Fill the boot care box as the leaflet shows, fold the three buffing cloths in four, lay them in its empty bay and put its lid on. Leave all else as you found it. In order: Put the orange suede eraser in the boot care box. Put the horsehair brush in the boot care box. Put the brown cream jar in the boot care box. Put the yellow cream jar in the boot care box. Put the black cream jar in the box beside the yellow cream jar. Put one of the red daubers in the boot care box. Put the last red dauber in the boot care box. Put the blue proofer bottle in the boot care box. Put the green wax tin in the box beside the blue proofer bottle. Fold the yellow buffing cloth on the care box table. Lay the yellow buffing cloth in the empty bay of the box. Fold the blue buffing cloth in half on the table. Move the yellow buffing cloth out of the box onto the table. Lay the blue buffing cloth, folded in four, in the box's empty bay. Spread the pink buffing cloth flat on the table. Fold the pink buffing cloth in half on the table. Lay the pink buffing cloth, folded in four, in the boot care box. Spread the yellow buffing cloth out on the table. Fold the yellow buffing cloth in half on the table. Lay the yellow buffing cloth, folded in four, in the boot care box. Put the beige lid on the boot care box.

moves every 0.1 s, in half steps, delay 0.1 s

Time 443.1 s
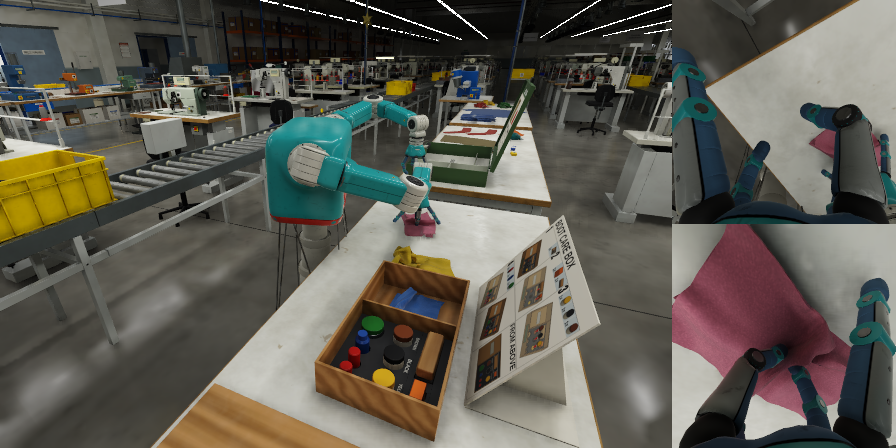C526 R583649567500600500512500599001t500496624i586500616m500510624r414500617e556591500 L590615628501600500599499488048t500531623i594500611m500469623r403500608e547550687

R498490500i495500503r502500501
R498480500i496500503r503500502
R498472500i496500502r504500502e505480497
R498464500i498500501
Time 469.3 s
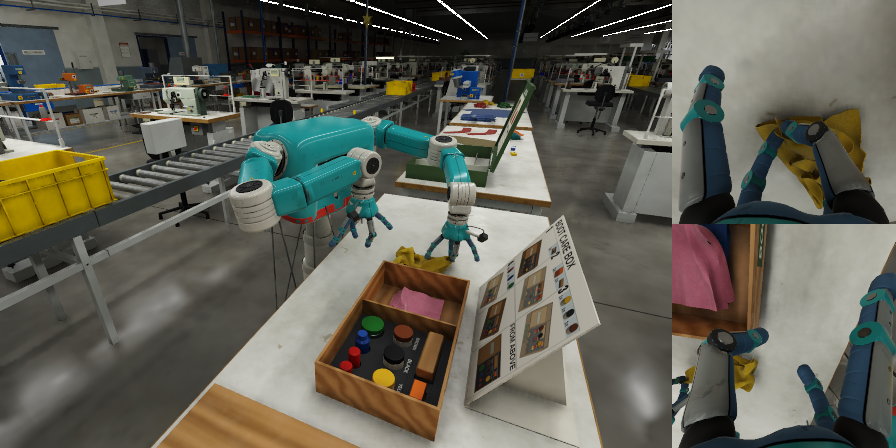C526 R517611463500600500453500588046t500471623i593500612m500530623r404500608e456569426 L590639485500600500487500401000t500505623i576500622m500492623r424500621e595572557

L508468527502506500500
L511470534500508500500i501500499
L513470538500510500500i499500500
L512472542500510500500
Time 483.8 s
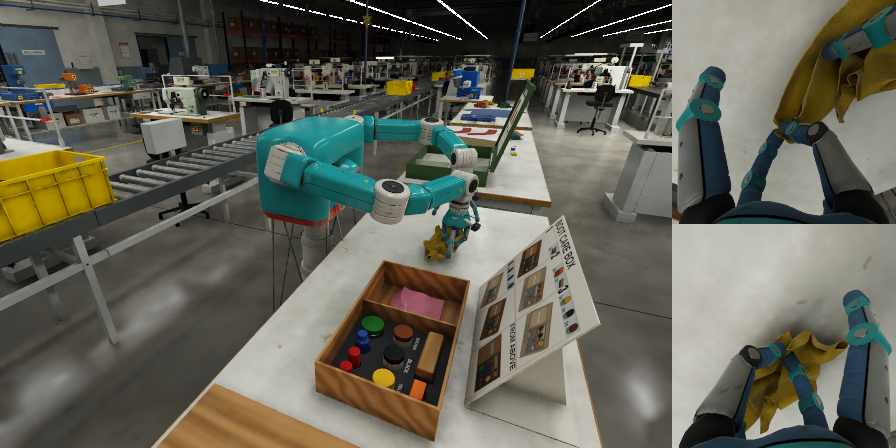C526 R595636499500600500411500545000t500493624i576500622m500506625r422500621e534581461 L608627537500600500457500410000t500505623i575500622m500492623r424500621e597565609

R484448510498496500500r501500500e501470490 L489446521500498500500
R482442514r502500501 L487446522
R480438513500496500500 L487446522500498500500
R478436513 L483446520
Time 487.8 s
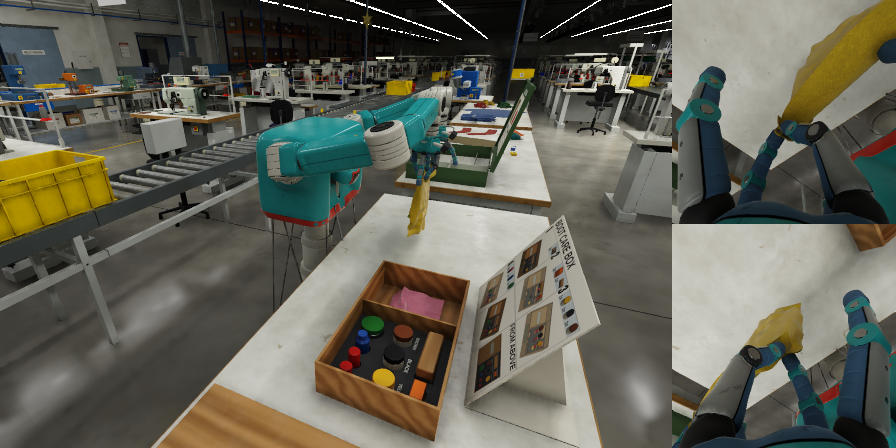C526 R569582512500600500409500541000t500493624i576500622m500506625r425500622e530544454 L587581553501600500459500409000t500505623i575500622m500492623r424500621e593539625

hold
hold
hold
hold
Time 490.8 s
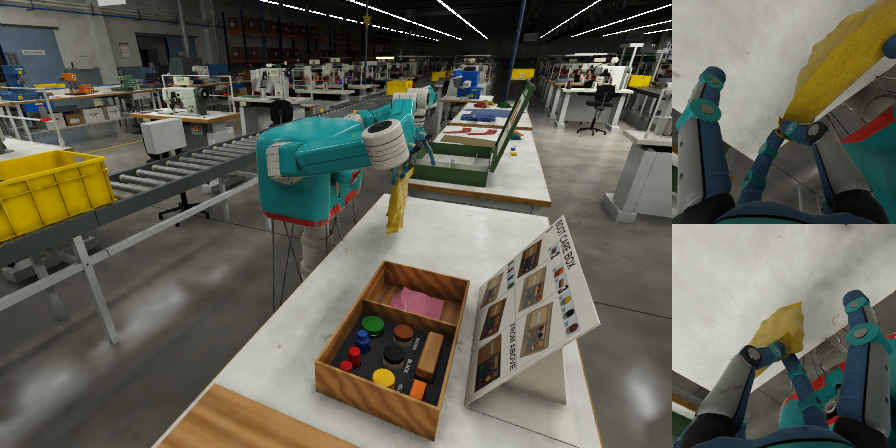C526 R549584520501600500409501541000t500493624i576500622m500506625r425500622e528543453 L568584562500600500459500409000t500505623i575500622m500492623r424500621e592538631

R483538508 L483538510
R502544498 L500544500
R521540491 L519540491
R534528485 L534530485e506518497
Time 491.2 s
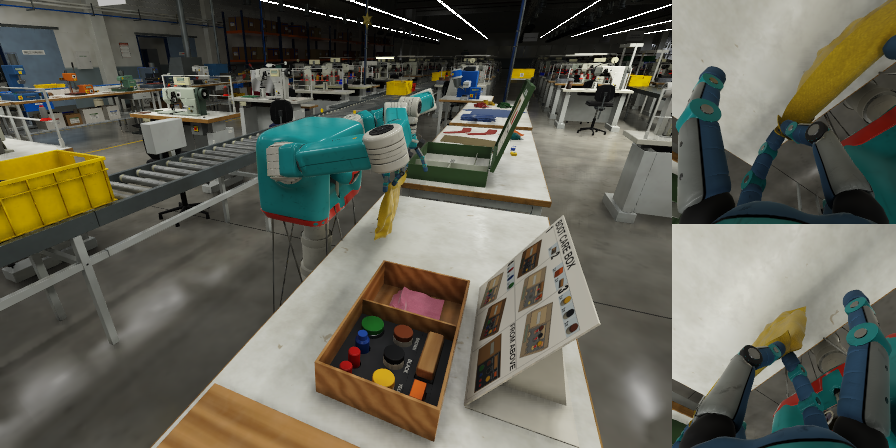C526 R547593521500600500409501541000t500493624i576500622m500506625r425500622e529548452 L565592563500600500459500409000t500505623i575500622m500492623r424500621e594542630

R541522481 L543522484
R543518482 L543518482
R543518480 L543520482
R545518480 L543518482
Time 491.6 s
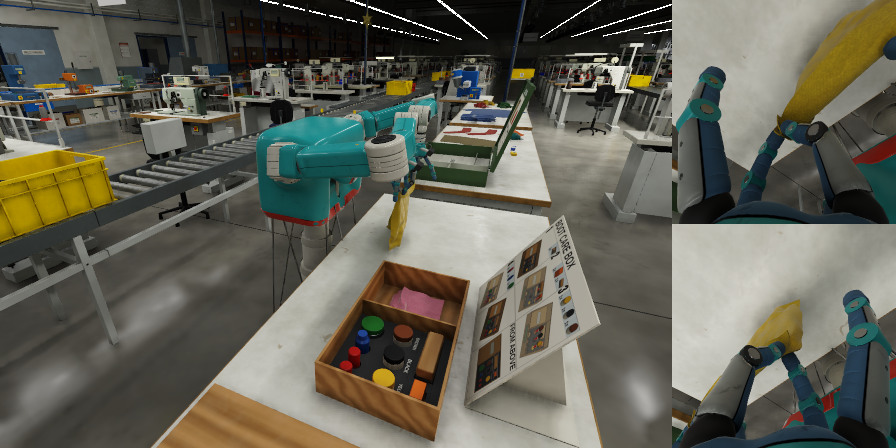C526 R556598517500600500409500541000t500493624i576500622m500506625r425500622e529552451 L575598559499600500459500409000t500505623i575500622m500492623r424500621e595546629

R543520482 L543520482
R541522483500500500500 L543522482
R539524483 L541524483
R539528483 L539526483
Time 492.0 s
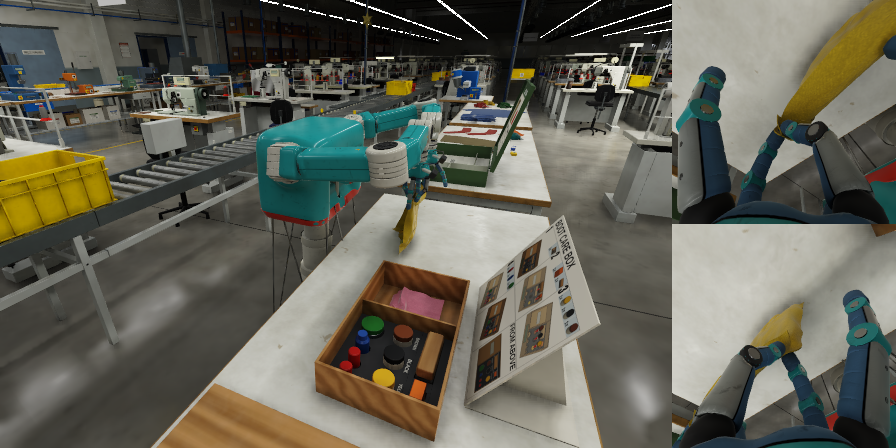C526 R566603513500600500409500541000t500493624i576500622m500506625r425500622e530556451 L584603555500600500459500409000t500505623i575500622m500492623r424500621e596550627

R539528483 L537528483
R537530483 L536530485
R536530485 L536530485
R536530485 L536530485
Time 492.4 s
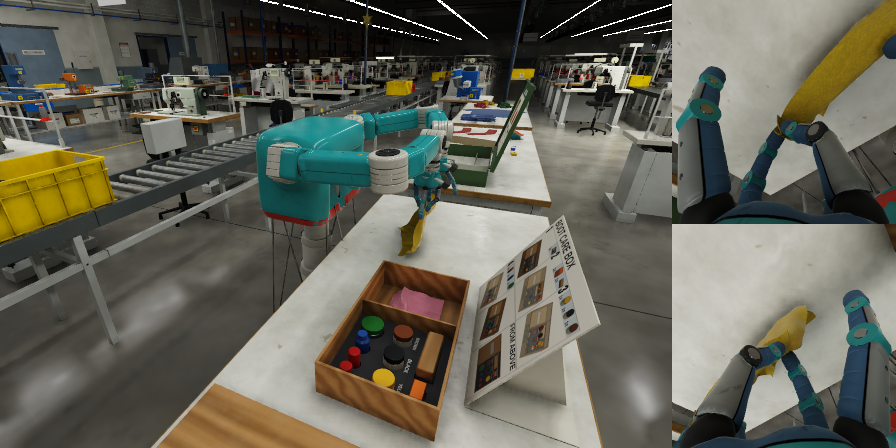C526 R573609509500600500409500541000t500493624i576500622m500506625r425500622e531559451 L592609552499600500459499409000t500505623i575500622m500492623r424500621e597554625

R536528485 L536530485
R537530483 L537528483
R536530485 L536530485
R536530485 L536532485
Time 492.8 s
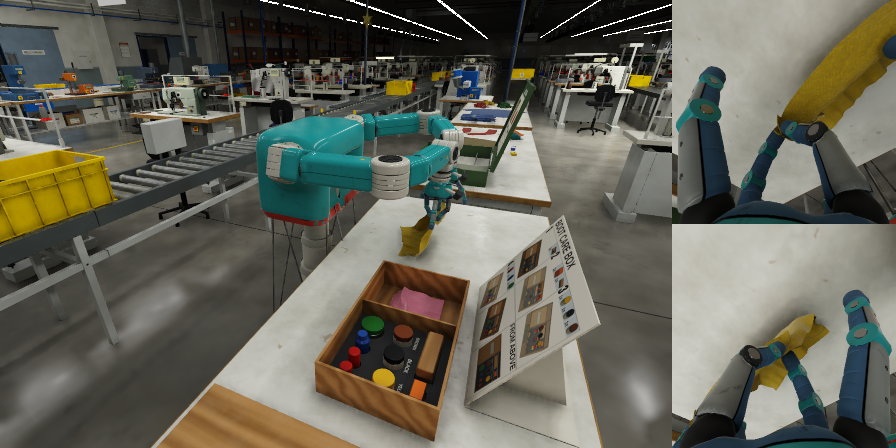C526 R583617505500600500409500541000t500493624i576500622m500506625r425500622e533564454 L601617547500600500459499409000t500505623i575500622m500492623r424500621e598559620

R534532485 L534532487
R532534486 L532532486
R530536486 L530536486
R530536488 L530538486
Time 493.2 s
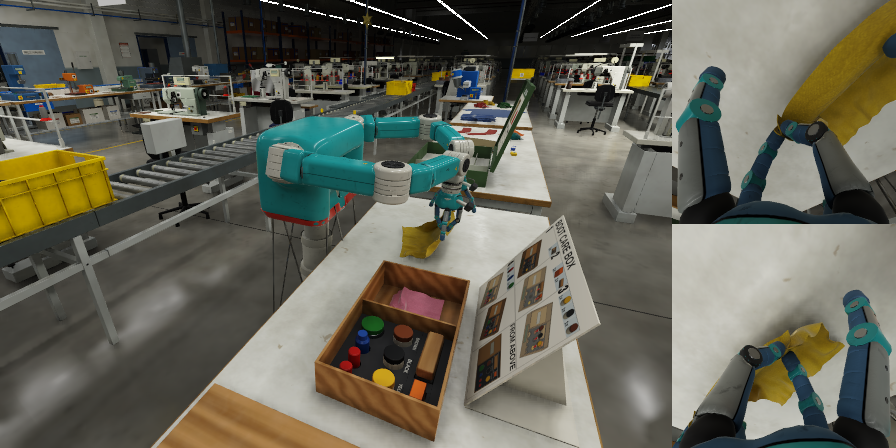C526 R591625502500600500409500540000t500493624i576500622m500506625r425500622e534569458 L609625544499600500459499409000t500505623i575500622m500492623r424500621e598564615

R530538486 L530538486
R530538488 L530536488
R528538488 L530536488
R528538488 L528536488
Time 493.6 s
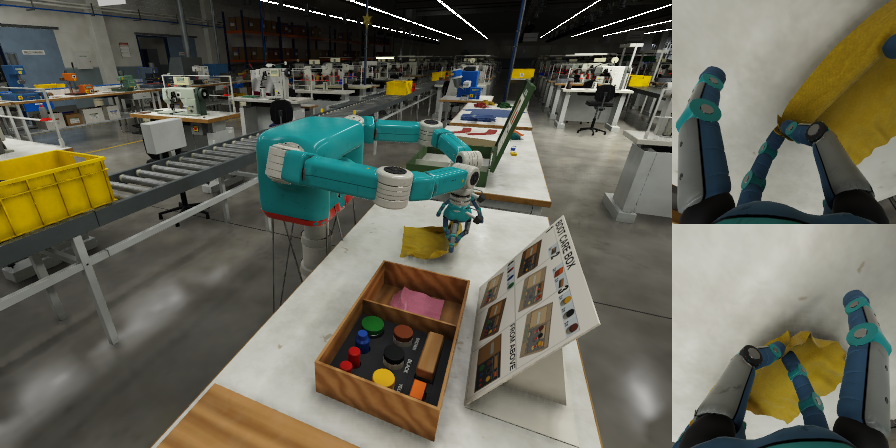C526 R598634499500600500409500540000t500493624i576500622m500506625r425500622e536574463 L616634541499600499459499409000t500505623i575500622m500492623r424500621e597570610

R524536489502500500500 L524536489
R519532493 L519534493
R515526494 L515528494
R511522495 L513520496
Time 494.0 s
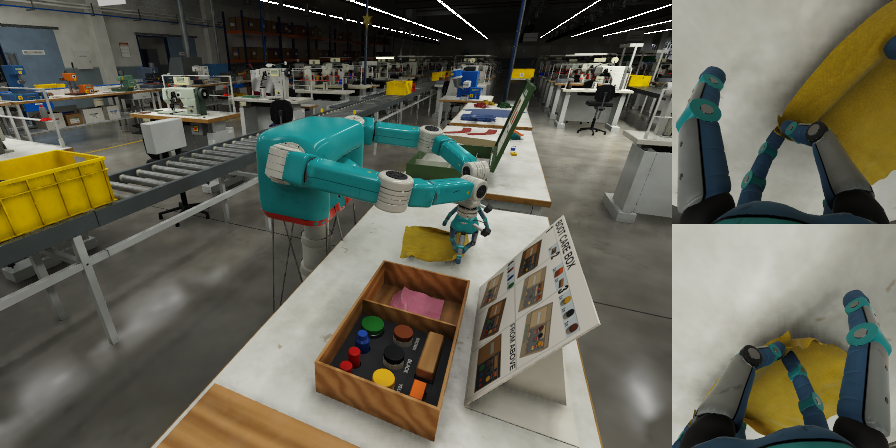C526 R602641497500600501409500540000t500493624i576500622m500506625r425500622e537577467 L621641539499600499459499409000t500505623i575500622m500492623r424500621e596573606

R508516497 L507514495
R504508499 L504508499
R502502500 L502504500
hold
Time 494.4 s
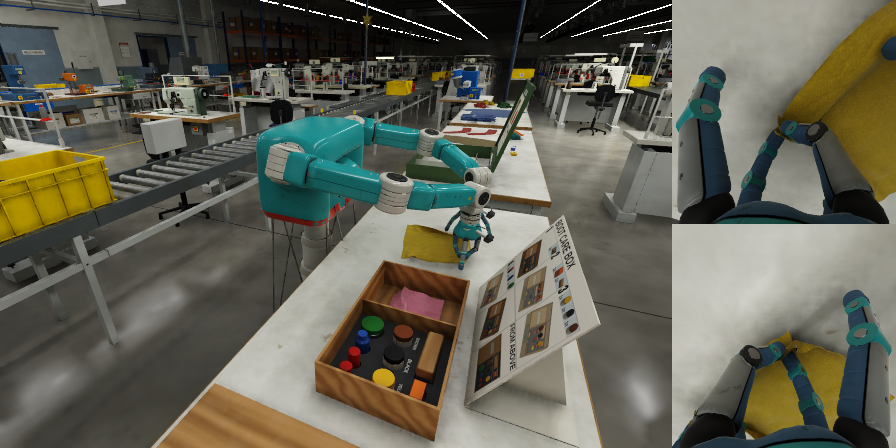C526 R605646496500600501408500540000t500493624i576500622m500506625r425500622e538580471 L623646538500600499460499409000t500505623i575500622m500492623r424500621e596576604

L498496500
hold
hold
hold
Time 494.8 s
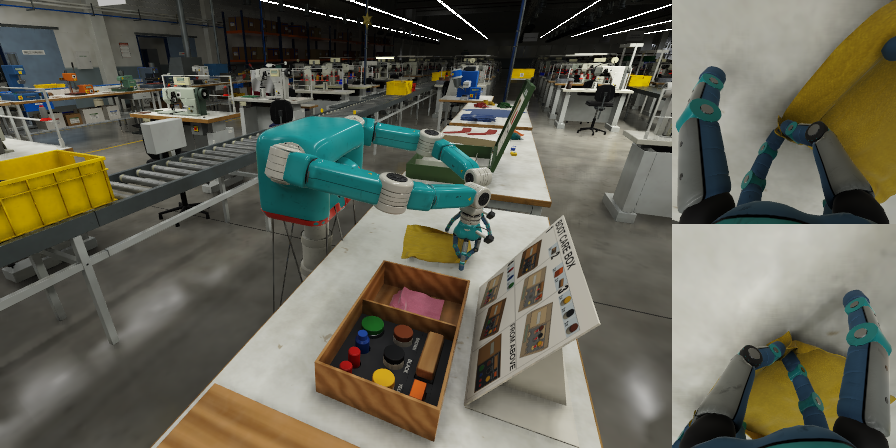C526 R605646496500600501408500540000t500493624i576500622m500506625r425500622e538580471 L623646538500600499459499409000t500505623i575500622m500492623r424500621e596576604

hold
R498502500498500500500 L500502502
R496508499 L499508504502500498500
R496510499 L498508502
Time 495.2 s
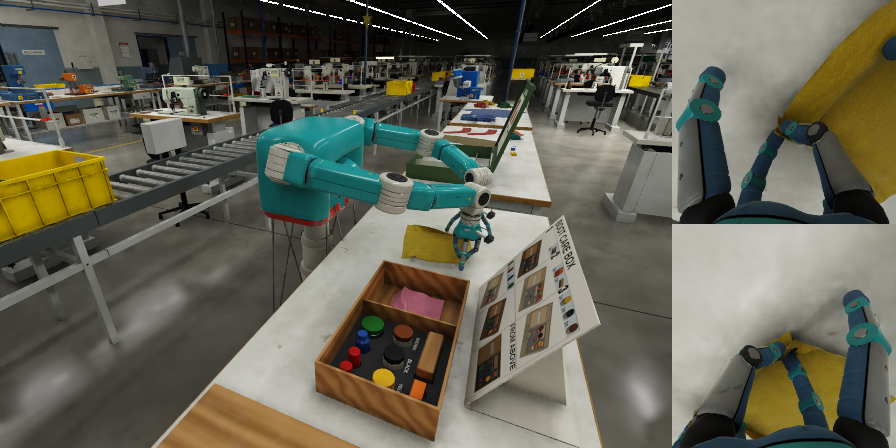C526 R605646496500600500408500540000t500493624i576500622m500506625r425500622e538580471 L623646538500600499460499409000t500505623i575500622m500492623r424500621e596576603

R498508500 L498504502t500490494m500517490
R498506500 L499502504t500497496i506500497m500510493r495500498
R498504500 L501500506t500509499i512500494m500495498r489500494
R498502500 L501498506t500517501i516500491m500485500r485500491
